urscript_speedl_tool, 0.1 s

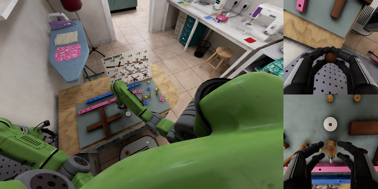R -140 721 328, 0 100 0, -91 0 -42, 34, tips 18 -25 147, 18 25 146, -18 25 147, -18 -25 147. L -510 588 56, 0 100 0, 74 0 -67, 0, tips 19 5 146, 18 -8 145, -18 -13 147, -18 12 146. Base. Camera 781, 0 86 51, 100 0 0

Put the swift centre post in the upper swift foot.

speedl(in_tool([0.000, 0.001, 0.026, 0.00, 0.00, 0.00]), a=5) # right
rq_move(186) # right
set_thumb([0.000, 0.000, 0.000]) # right
set_index([0.000, 0.000, 0.000]) # right
set_middle([0.000, 0.000, 0.000]) # right
set_ring([0.000, 0.000, 0.000]) # right
speedl(in_tool([0.000, 0.000, 0.000, 0.00, 0.00, 0.00]), a=5) # left
rq_move(255) # left
set_thumb([0.000, 0.000, 0.000]) # left
set_index([0.000, 0.000, 0.000]) # left
set_middle([0.000, 0.000, 0.000]) # left
set_ring([0.000, 0.000, 0.000]) # left
set_base([0.000, 0.000, 0.00])
